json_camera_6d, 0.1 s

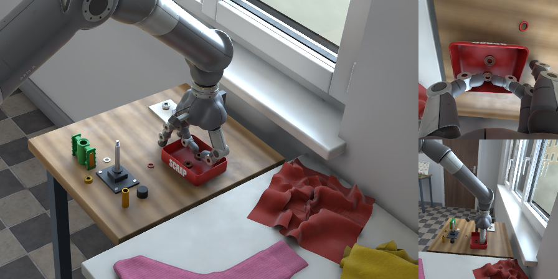R -24 35 1579, -8 79 60, -69 -48 54, 14, tips 0 -21 158, 30 95 176, 0 16 160, -30 95 176. Base. Camera 1007, 8 -79 -60
{"arm": {"position": [-0.024, 0.035, 1.579], "rotation": [-0.717, 0.374, -0.588, -0.692, -0.480, 0.539], "gripper": 0.014, "thumb": [0.000, -0.021, 0.158], "index": [0.030, 0.095, 0.176], "middle": [0.000, 0.016, 0.160], "ring": [-0.030, 0.095, 0.176]}, "base": [0.000, 0.000, 0.000]}

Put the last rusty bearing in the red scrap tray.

{"arm": {"position": [-0.023, 0.029, 1.575], "rotation": [-0.718, 0.374, -0.588, -0.692, -0.481, 0.539], "gripper": 0.020, "thumb": [0.000, -0.025, 0.158], "index": [0.030, 0.095, 0.177], "middle": [0.000, 0.020, 0.160], "ring": [-0.030, 0.096, 0.176]}, "base": [0.000, 0.000, 0.000]}
